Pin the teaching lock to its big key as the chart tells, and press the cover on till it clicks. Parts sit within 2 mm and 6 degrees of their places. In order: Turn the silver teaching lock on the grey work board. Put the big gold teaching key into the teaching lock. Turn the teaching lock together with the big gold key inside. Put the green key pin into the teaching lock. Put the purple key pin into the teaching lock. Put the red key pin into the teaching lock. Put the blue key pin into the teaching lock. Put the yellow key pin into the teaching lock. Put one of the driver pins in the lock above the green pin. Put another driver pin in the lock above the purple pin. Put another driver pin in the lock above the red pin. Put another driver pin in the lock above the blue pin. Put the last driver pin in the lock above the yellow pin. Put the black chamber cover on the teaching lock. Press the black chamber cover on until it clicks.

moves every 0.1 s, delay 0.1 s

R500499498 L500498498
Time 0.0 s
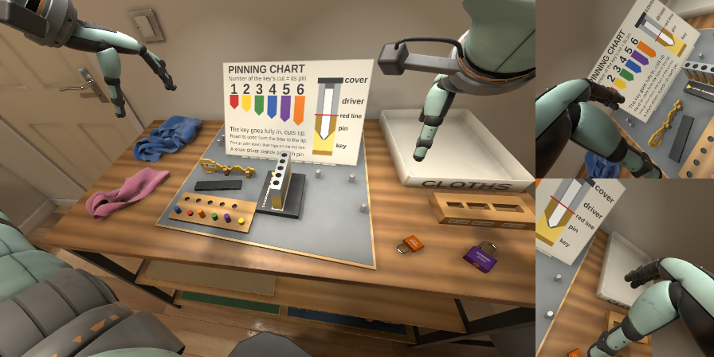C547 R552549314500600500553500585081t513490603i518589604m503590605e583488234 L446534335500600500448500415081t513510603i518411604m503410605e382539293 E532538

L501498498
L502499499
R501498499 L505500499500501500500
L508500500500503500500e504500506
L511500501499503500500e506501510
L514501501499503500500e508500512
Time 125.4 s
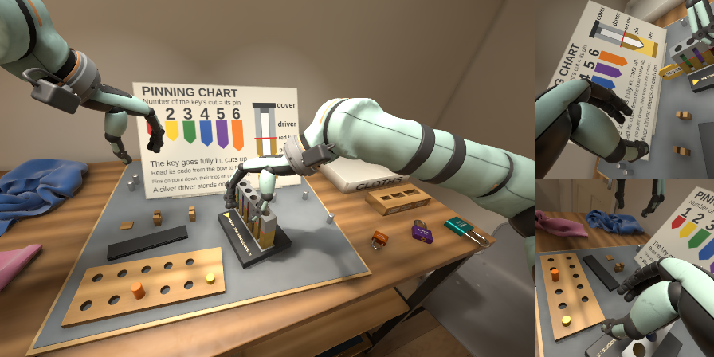C534 R493561313472590465419497559034t512516605i518563606m503563605e595535298 L451544328494600505453502412036t513485605i518436605m503436606e396532258 E484517

R489513483510500491500t500501500i500497500m500498500
R489513483510500492500t501507499i500494499m500497500
R488513483511500492500t500498500i500501500m500499500
R488513483511500492500t500498500
R489512484510500492500
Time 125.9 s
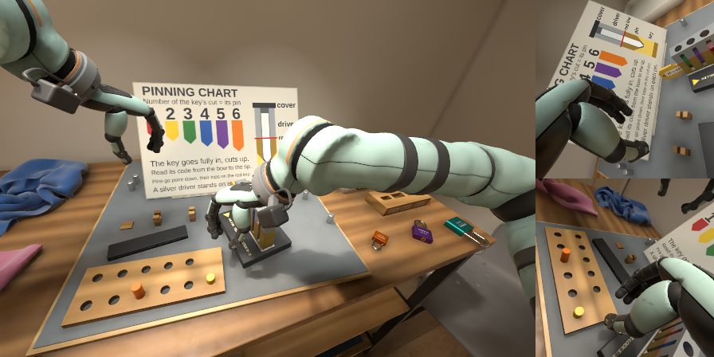C534 R487570305488598485418499558024t513522604i518558605m503559605e585531301 L451544328494600505453502412036t513485605i518436605m503436606e396532258 E484517

R491511486509500493500
R492510488507500494500
R494510490506499495500
R496510494
R499509496502500499500
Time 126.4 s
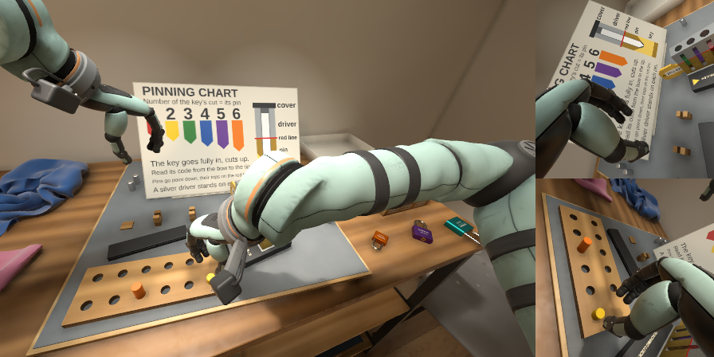C534 R483577299499600499418500557027t513519604i518559605m503559605e575529304 L451544328495600505453502412036t513485605i518436605m503436606e397532258 E484517

R500505497
hold
hold
hold
R501504500
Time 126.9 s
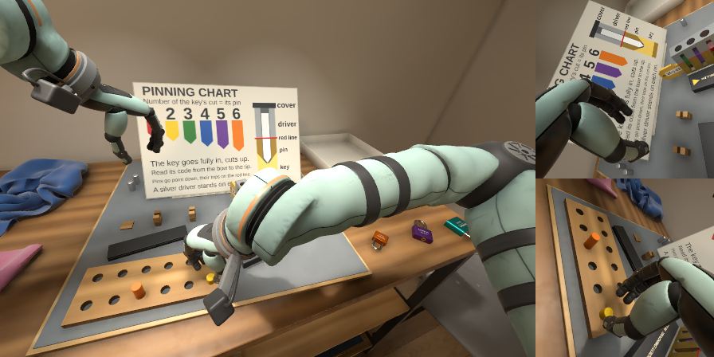C534 R483579298500600500418500558027t513519604i518559605m503559605e574530304 L451544328495600505453502412036t513485605i518436605m503436606e396532258 E484517

R501509500
R501511500
R502511500
R501506499
hold
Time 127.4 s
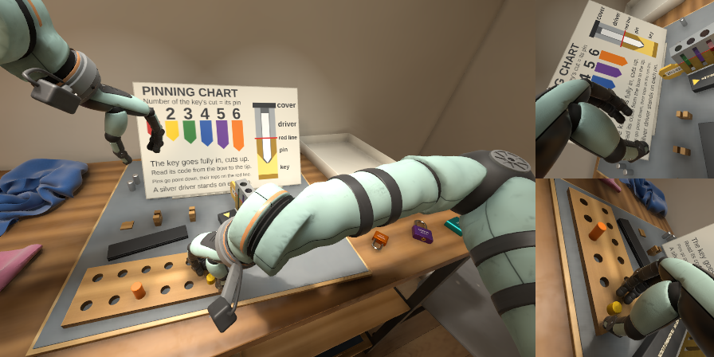C534 R483584299500600500418500558027t513519604i518559605m503559605e575534305 L451544328495600505453502412036t513485605i518436605m503436606e396532257 E484517

hold
Rt501505500i500494500m500494500
Rt501509500i500491500m500489500
Ri500491500m500490500
hold
hold
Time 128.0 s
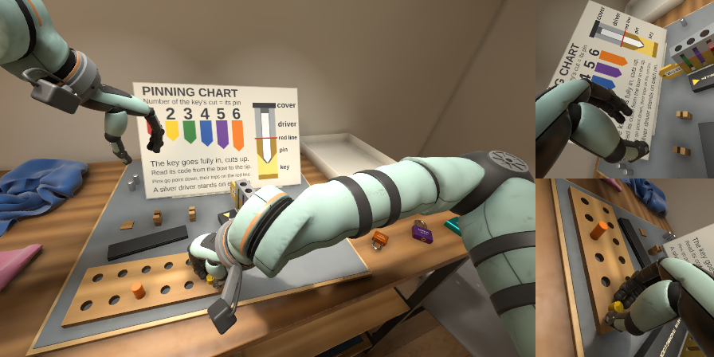C534 R483585299500600500418500558011t514527604i518551605m503549605e575534305 L451544328495600505453502412036t513485605i518436605m503436606e396532258 E484517

Rt500502501i500498500
Rt499504501i500497500m500498500
Rt499505500i500496499
Rt499506499i500496499m500497500
Rt500506497i500496498
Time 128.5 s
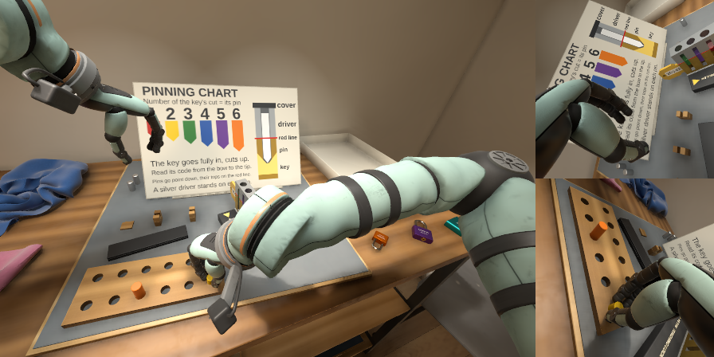C534 R483584299500600500418500558008t513528606i518549606m503548606e575534305 L451544328495600505453502412036t513485605i518436605m503436606e396532258 E484517

Rt500507496
Rt500506496m500497498
hold
hold
R501491499
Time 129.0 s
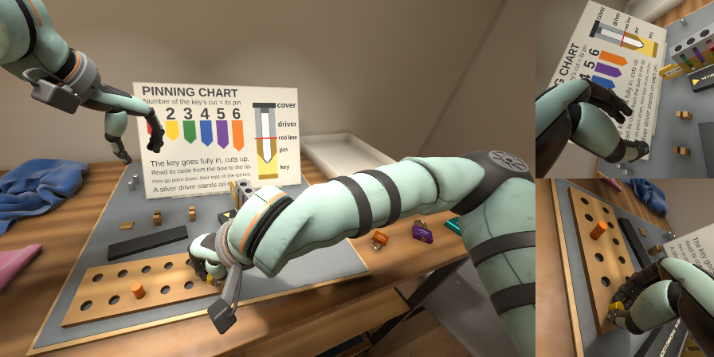C534 R483585299500600500418500558007t513528603i518548605m503548605e575534305 L451544328495600505453502412036t513485605i518436605m503436606e396532257 E484517

R502483500
R505477503
R510472508
R516468514
R522465519500500499500
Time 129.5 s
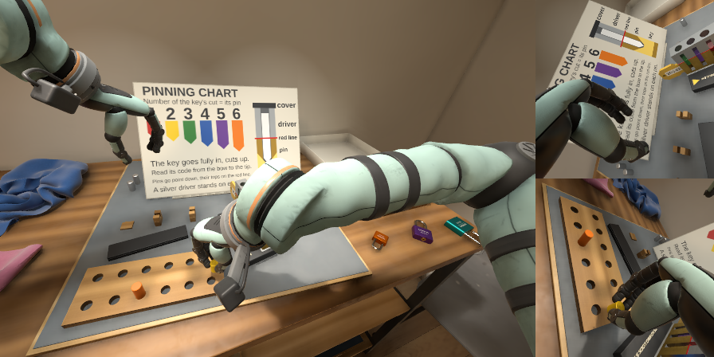C534 R487574302500600500418500558007t513529603i518548605m503548605e581527302 L451544328495600505453502412036t513485605i518436605m503436606e397532258 E484517

R524464520
R524465520
R522471519
R520478517
R519490517
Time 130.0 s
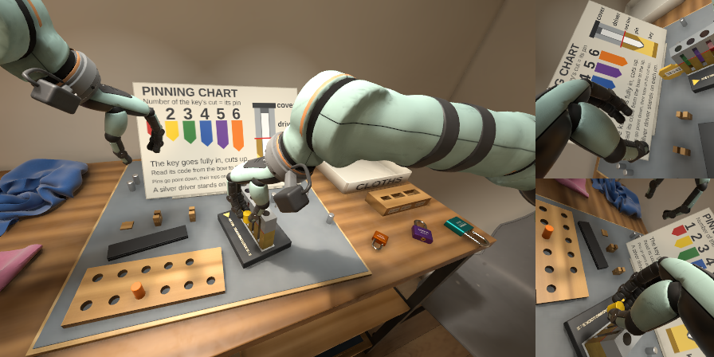C534 R499556313500600500418500557007t513529603i518548605m503548605e592523295 L451544328495600505453502412036t513485605i518436605m503436606e396532258 E484517

R517500515
R511505509500500500500
R504507502
R500504499
hold
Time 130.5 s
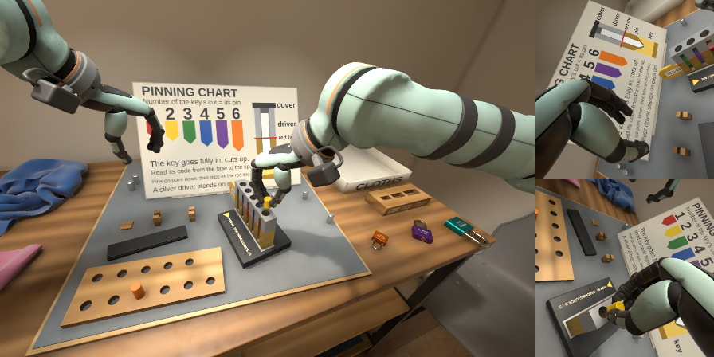C534 R505558319500600499418500557007t513529603i518548605m503548605e596526294 L451544328494600505453502412036t513485605i518436605m503436606e396532257 E484517

hold
hold
R500500498502500501500
R500500498505500503500
R501501497508500505500
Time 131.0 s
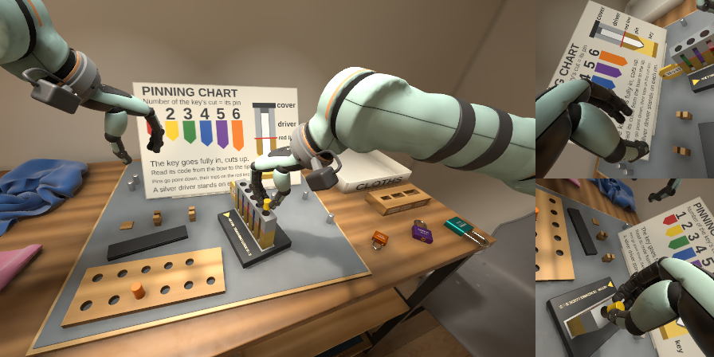C534 R505558319499600502418498557007t513529603i518548605m503548605e598526293 L451544328495600505453502412036t513485605i518436605m503436606e396532257 E484517

R501503496510500505500
R500503497508500504500
R500503498504500502500
R500504499501500501500
R500505499
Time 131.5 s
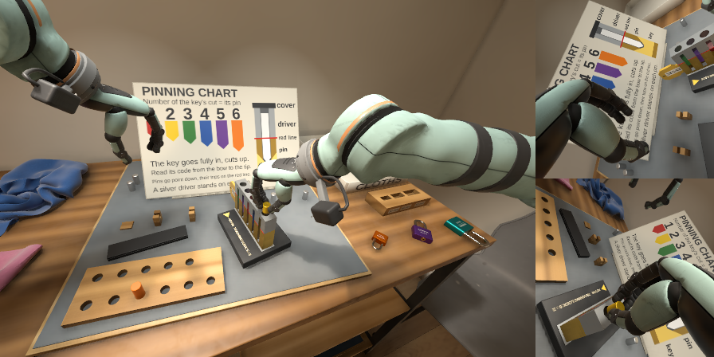C534 R505561318492599514419485556006t513529603i518548605m503547605e601529292 L451544329495600505453502412036t513485605i518436605m503436606e396532258 E484517

R500503499
hold
hold
Rt500495502i500505500m500504500
Rt499491503i500509500m500507500
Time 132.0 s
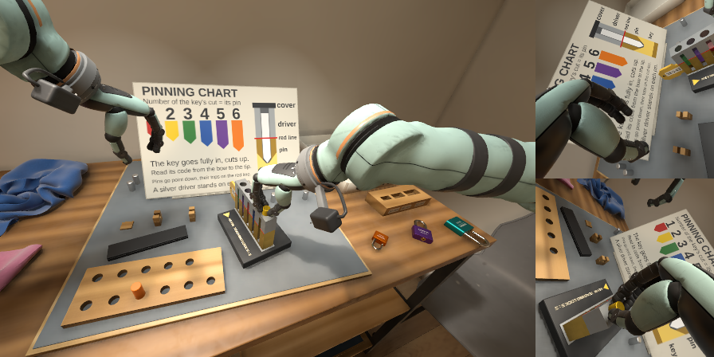C534 R505562318492599514419485556006t513529603i518548605m503547605e601529292 L451544328494600505453502412036t513485605i518436605m503436606e396532258 E484517

Rt499489503i500509499m500509499
Rt500489502i500504499m500503500
Rt500490501i500499500m500498500
Rt501493501i500496501
Rt502498500m500497500
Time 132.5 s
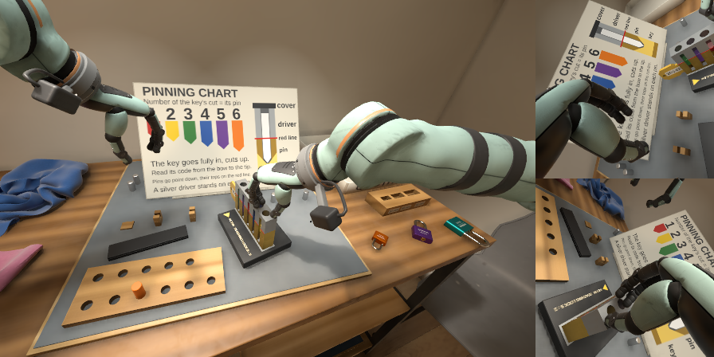C534 R505562318492599514419485556022t512519606i518556604m503553605e601529292 L451544329495600505453502412036t513485605i518436605m503436606e396532258 E484517

Rt502506498
Rt503513497
Rt503517495
R499499499t503521494
Rt502523493
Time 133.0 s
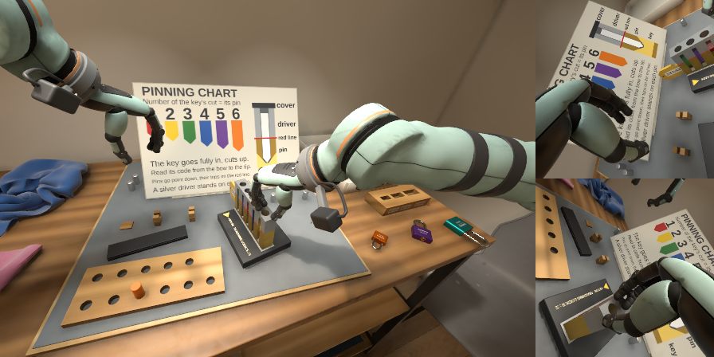C534 R505562318492599514419486556017t515522605i518553605m503551605e601529292 L451544329494600505453502412036t513485605i518436605m503436606e396532258 E484517

R498498500t498506499i500504501m500506501
R497492501t496494500i500507500m500509500
R496485503t496493500
R499483510500502500500t498493500
R502484519499504499500t500498500
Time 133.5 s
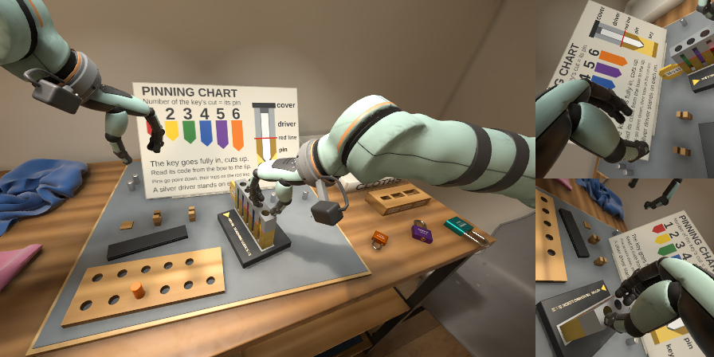C534 R505558319492599514419486557027t512520604i518559605m503559605e600527292 L451544329495600505453502412036t513485605i518436605m503436606e397532257 E484517

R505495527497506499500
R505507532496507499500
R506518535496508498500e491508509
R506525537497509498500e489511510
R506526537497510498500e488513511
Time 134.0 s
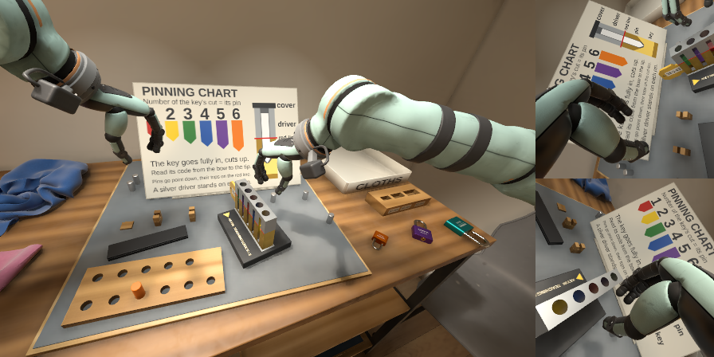C534 R507562337496600507427492567028t512519604i518560605m503560605e596530296 L451544329494600505453502412036t513485605i518436605m503436606e396532257 E484517

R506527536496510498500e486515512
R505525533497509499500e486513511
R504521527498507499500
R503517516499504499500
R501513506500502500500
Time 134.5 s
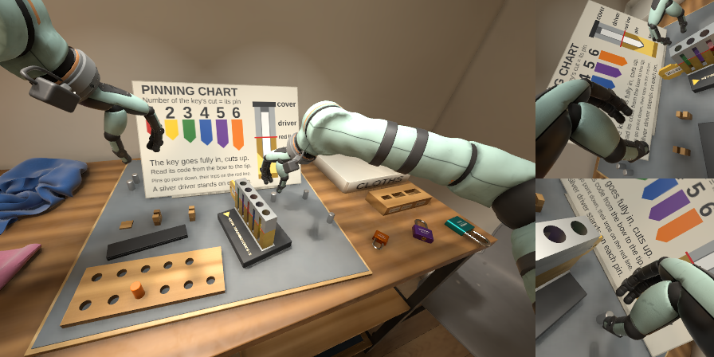C535 R510575354500600500438500578028t512519604i518560605m503560605e590536300 L451543328494600505453502412036t513485605i518436605m503436606e396532257 E484517

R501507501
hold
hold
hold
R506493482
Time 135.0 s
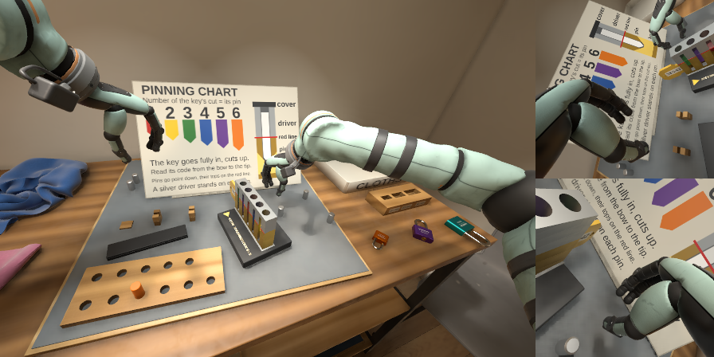C534 R511579355500600500439500579028t512519604i518560605m503560605e590537300 L451543328494600505453502412036t513485605i518436605m503436606e396532257 E484517

R512489466
R511495468
R508505478499500500500
R504506488
hold
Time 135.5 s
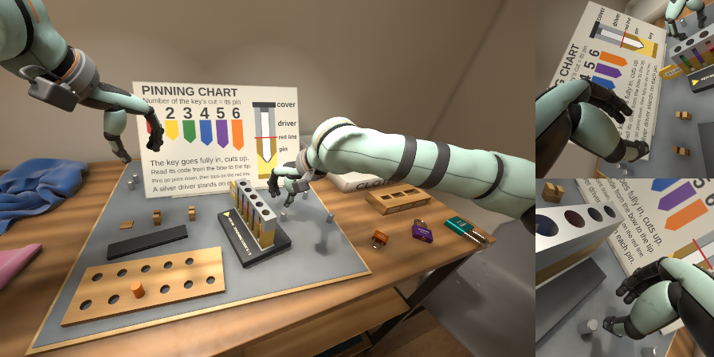C534 R515578343499600500439499579028t512519604i518560605m503560605e599535295 L451543328494600505453502412036t513485605i518436605m503436606e396532258 E484517

hold
hold
R502493491
R505490485500500499500
R504496488
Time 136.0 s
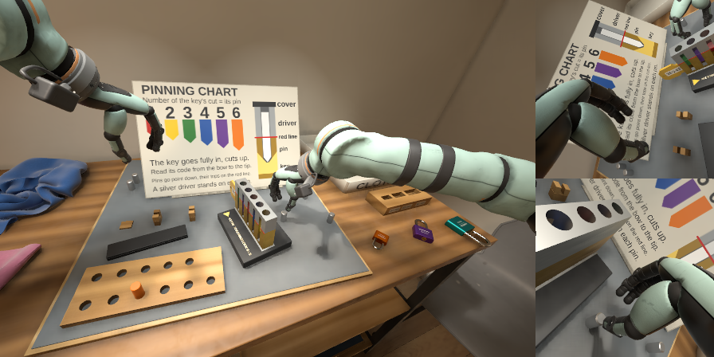C535 R516577340500600500439500579028t512519604i518560605m503560605e600533293 L451543328495600505453502412036t513485605i518436605m503436606e396532257 E484517

R501504494
R500504498
hold
hold
hold
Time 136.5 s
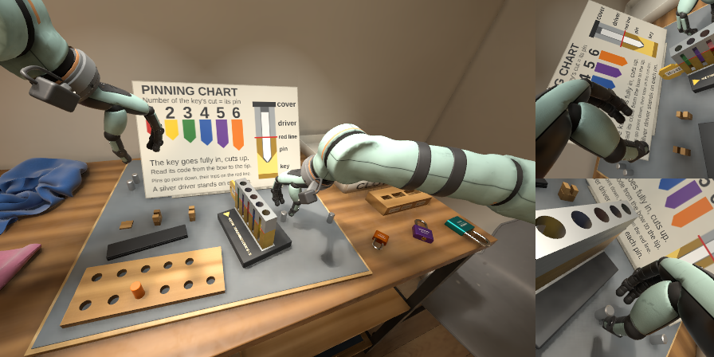C535 R517578338501600500439500579028t512519604i518560605m503560605e601534293 L451543328495600505453502412036t513485605i518436605m503436606e396532257 E484517

R500504498
R500510498
R500511499500500501500
R500510499
R500506499
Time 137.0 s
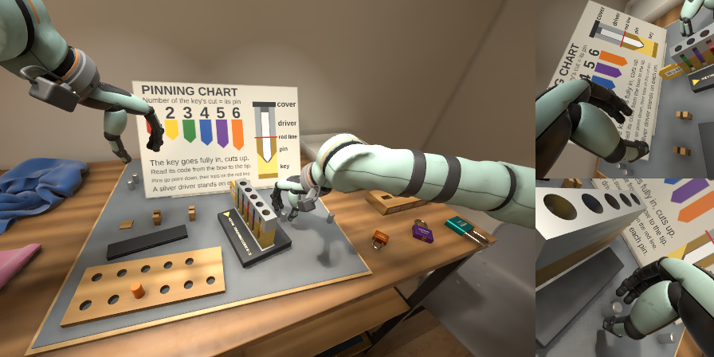C535 R517583338500600500439500579028t512519604i518560605m503560605e602536293 L451543328495600505453502412036t513485605i518436605m503436606e396532257 E484517

hold
hold
Rt501507500i500494500m500494500
Rt501509500i500491501m500490501
Rt501508500i500491500m500489500
hold
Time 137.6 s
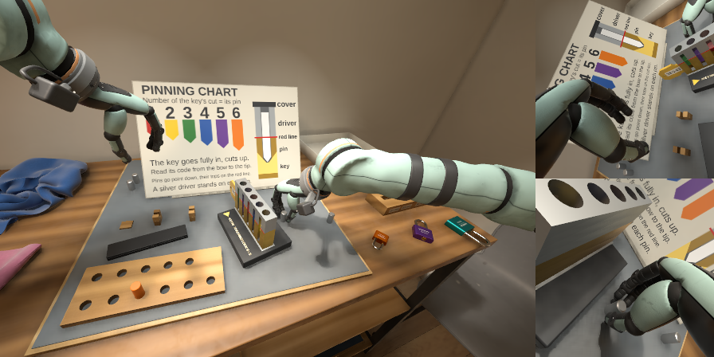C534 R517584338500600500439500579013t514526605i518552606m503551606e601537294 L451543328494600505453502412036t513485605i518436605m503436606e396532257 E484517

hold
Rt500502500i500498500
Rt500503500i499497500m501499500
Rt499504499i499496500
Rt499505499i499495499m501499500
hold
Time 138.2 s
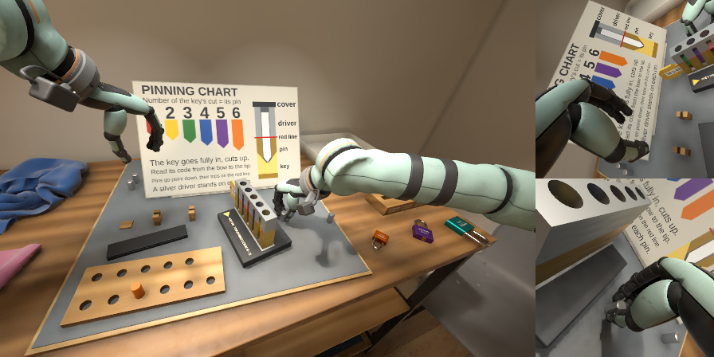C534 R517584338500600500439500579008t513528605i518549606m504548605e601536294 L451543328494600505453502412036t513485605i518436605m503436606e396532257 E484517

Rt500506498
Ri500495498m500498500
R500497498t500507497i500497498m499497499
R500489498
R498480499
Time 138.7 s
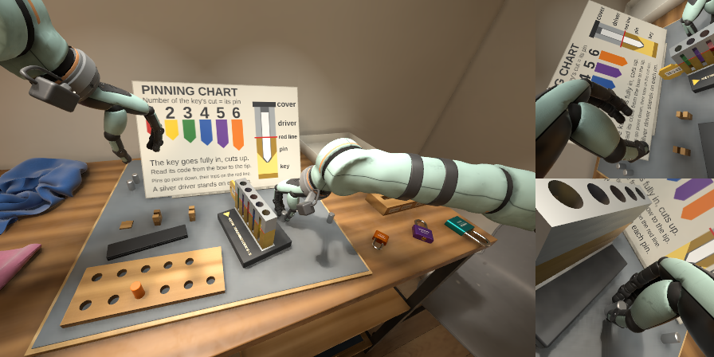C535 R517583338500600500439500579007t513528604i518549605m503548606e602536293 L451543328494600505453502412036t513485605i518436605m503436606e396532257 E484517

R491472499
R483466500
R475461500
R469458500
R470460500
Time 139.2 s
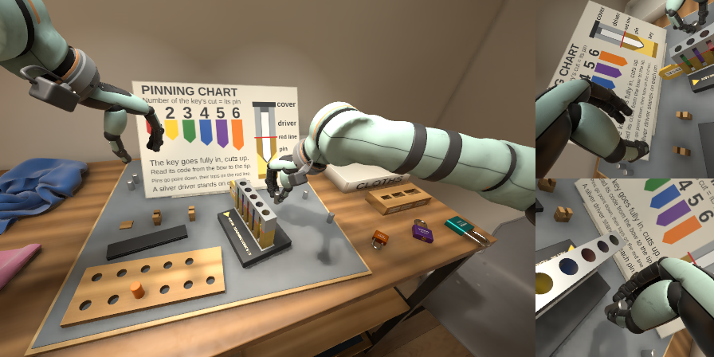C534 R508566339500600500439500579007t513529604i518549605m503548606e591528297 L451543328494600505453502412036t513485605i518436605m503436606e396532257 E484517

R472466499e470484509
R472480499e471489508
R474494499e474496509
R484504500
R495507500
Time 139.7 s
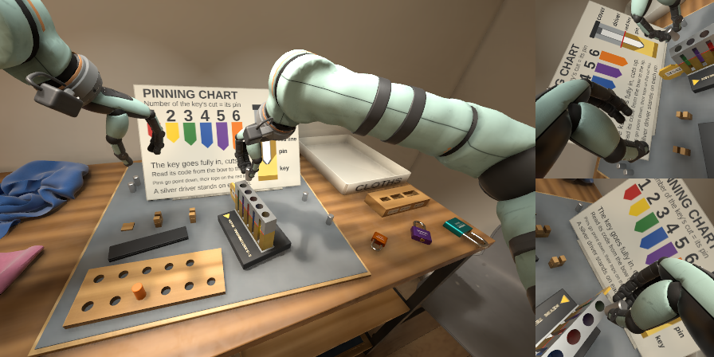C534 R493556339500600499439501579007t513529604i518549605m503548606e578524302 L451544329495600505453502412036t513485605i518436605m503436606e396532258 E484517

R501504499
hold
hold
hold
R500501499503500500500
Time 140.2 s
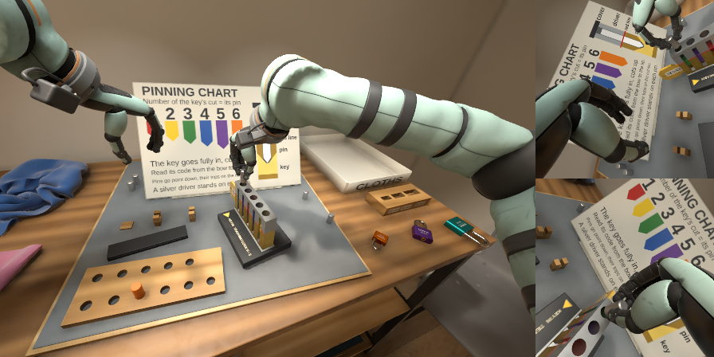C534 R493558339500600500439500579007t513529604i518549605m503548606e579525301 L451544328494600505453502412036t513485605i518436605m503436606e396532258 E484517

R500503498506500500500
R500503497507500500500
R500503497506499501500
R500505498
R501506499
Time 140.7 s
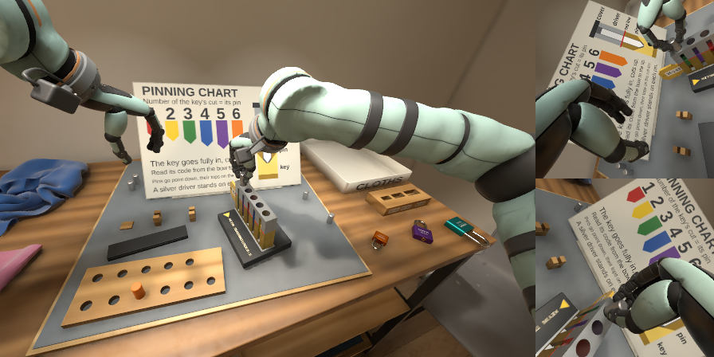C534 R493560339499600510438492578007t513529604i518549605m503548606e581526301 L451544328495600505453502412036t513485605i518436605m503436606e396532257 E484517

hold
hold
R500498498
hold
Rt499497500i500504500m500503500
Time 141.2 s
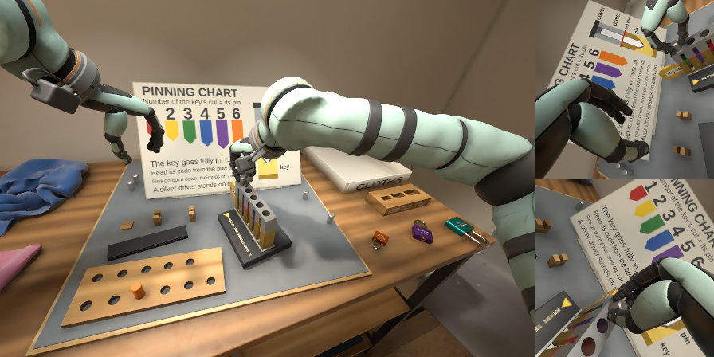C534 R493562339499600509438492578007t513529604i518549605m503548606e581527301 L451544328495600505453502412036t513485605i518436605m503436606e396532257 E484517

Rt499495500i500507500m500505500
Rt499494500i500509499m500506500
Rt499497500i500504500m500503500
Rt500501500i500498500m500499499
Ri500496501m501498500
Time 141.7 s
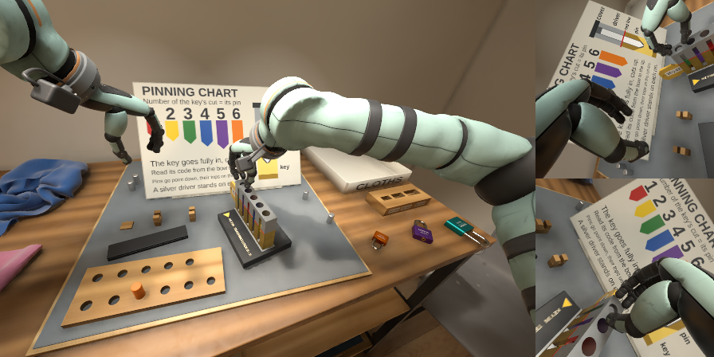C534 R493562339499600509438492578019t512524604i518557605m503553606e581527301 L451544328495600505453502412036t513485605i518436605m503436606e396532257 E484517

Ri500496501
Ri500498500
Rt500500501
hold
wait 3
R500491499t501495500i500505501m500506500
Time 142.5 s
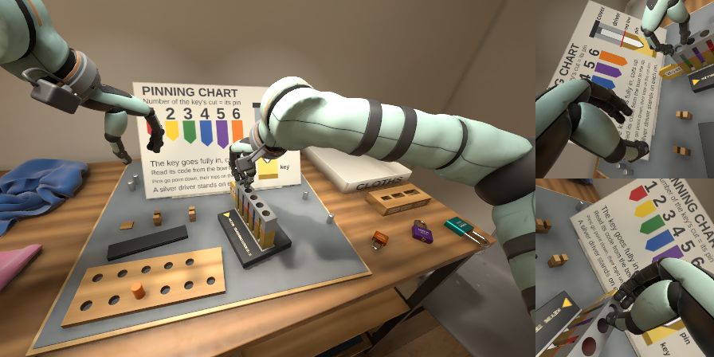C534 R493562339499600509438492578014t512525605i518553605m504552606e581527301 L451544328495600505453502412036t513485605i518436605m503436606e396532257 E484517

R502484500t501494500i500507501m500508500
R509487504500501499500i500506500
R518494509499503499500
R529505514498504500500
R538516519497504500500
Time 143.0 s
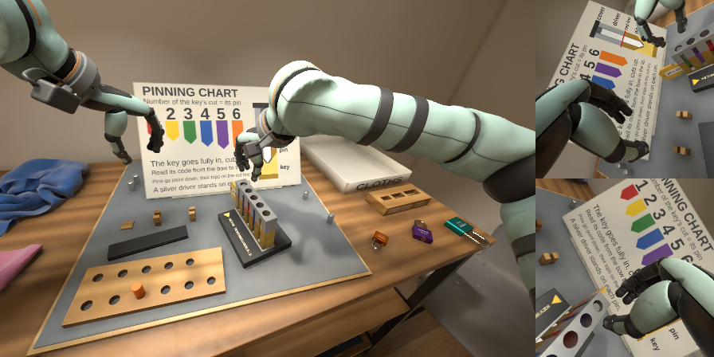C534 R498558342500600508441493580027t513520605i518559605m504559606e586526300 L451544328495600505453502412036t513485605i518436605m503436606e397532258 E484517

R542520521497504500500
R543520521498505500500
R542520521498505500500
R541520521497505500500
R537518519497504499500
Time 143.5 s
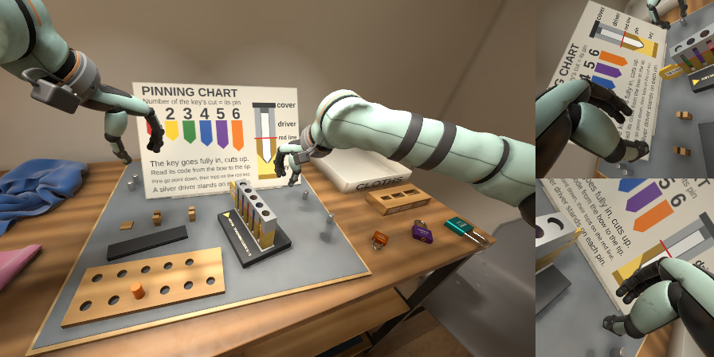C534 R521570354500600503448497585027t513520605i518560605m504560606e599534295 L451544328495600505453502412036t513485605i518436605m503436606e396532257 E484517

R531516515498503499500
R520514509499503500500e505506498
R508512503e501503500
R502507500
hold
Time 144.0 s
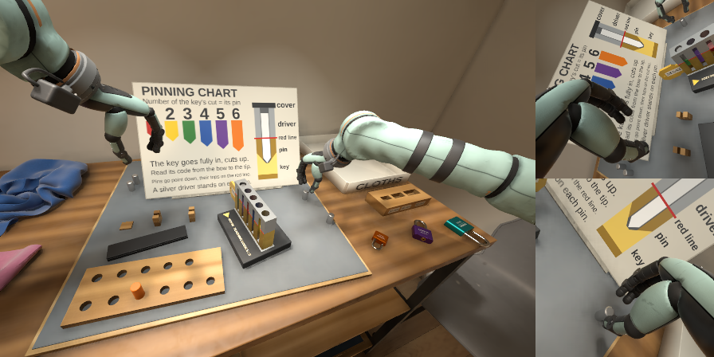C534 R533579360500600500452500588027t513520605i518560605m504560606e602536293 L451544328494600505453502412036t513485605i518436605m503436606e396532257 E484517

hold
hold
R500503499
R500508499
R500510500500499500500
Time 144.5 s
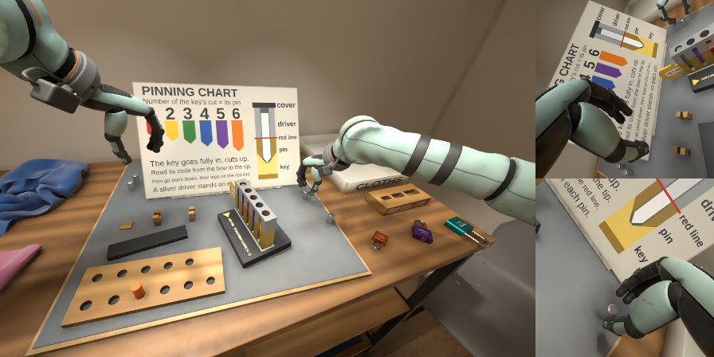C534 R533581360500600500452500588027t513520605i518560605m504560606e603537293 L451544328494600505453502412036t513485605i518436605m503436606e396532257 E484517

R500510500
R500505499
hold
hold
Rt501508500i500494500m500494500
Rt501509500i500490500m500488500
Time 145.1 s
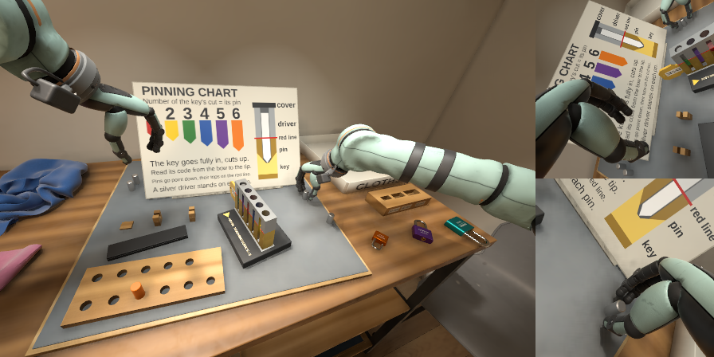C534 R533584361500600500451500587025t513521605i518558605m504558606e603538293 L451544328494600505453502412036t513485605i518436605m503436606e396532257 E484517

Ri500491500
Rm500494499
hold
Rt500502499i500497499
Rt499504499i500496499m500499500
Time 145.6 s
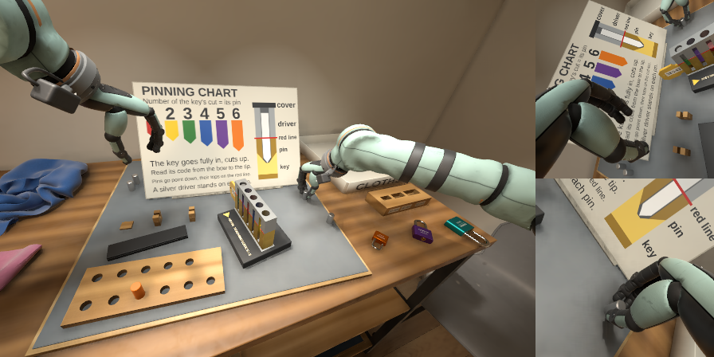C534 R533584361500600500451500587009t514527605i518550606m504548605e603538293 L451544328494600505453502412036t513485605i518436605m503436606e396532257 E484517

Ri500495499m499498500
Rt499505498i500494498m499498499
Rt500506498m500498499
Rt500507498
hold
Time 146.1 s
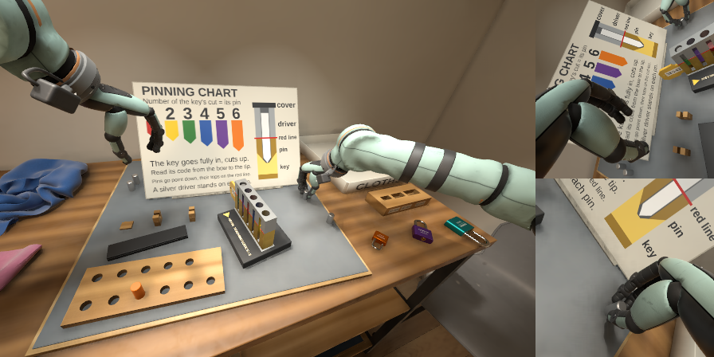C534 R533584361500600500451500587008t512528604i518548605m503547605e603538293 L451544328494600505453502412036t513485605i518436605m503436606e396532257 E484517

R500497499
R499489499
R497481497
R489476491500499500500
R480475485500498500500
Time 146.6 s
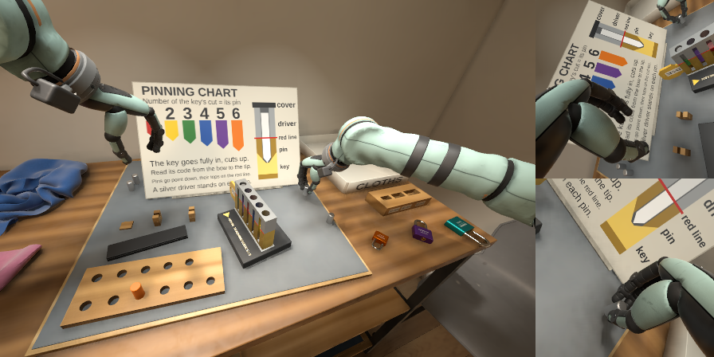C534 R531578359500600500451500587007t512528604i518548605m503548605e602536293 L451544328494600505453502412036t513485605i518436605m503436606e396532257 E484517

R470474478500496500500
R462474473500496500500
R459473471500496500500
R459473470500495500500
R460474470500495500500
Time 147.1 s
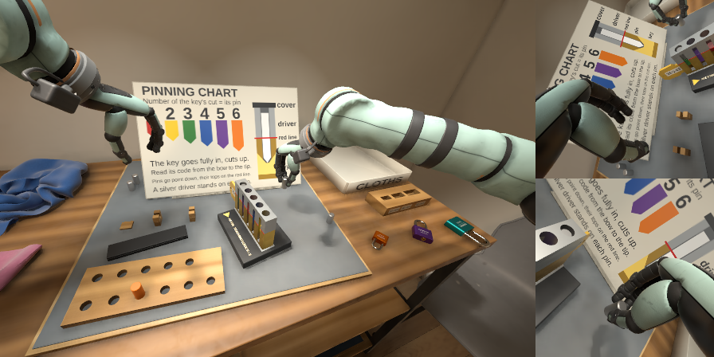C534 R511564345500600500444500583007t512528604i518548605m503548605e593529297 L451544328494600505453502412036t513485605i518436605m503436606e396532257 E484517

R462475471500495500500e474484508
R467479476499496501500e475486505
R475486481499497501500
R486498489
R496505496
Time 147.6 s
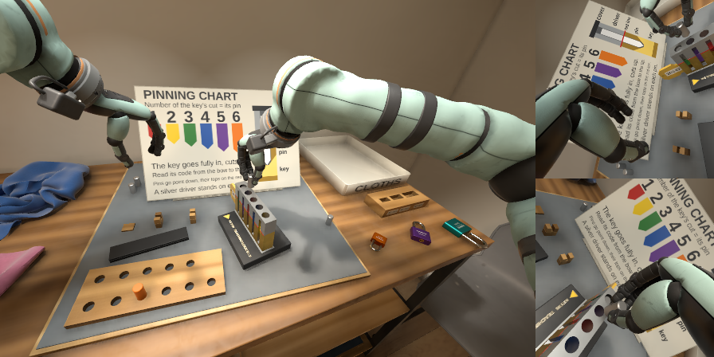C534 R496557335500600499439500579007t512528604i518548605m503548605e582524300 L451545329495600505453502412036t513485605i518436605m503436606e396533258 E484517

R500505499
hold
hold
hold
R500500498502500500500
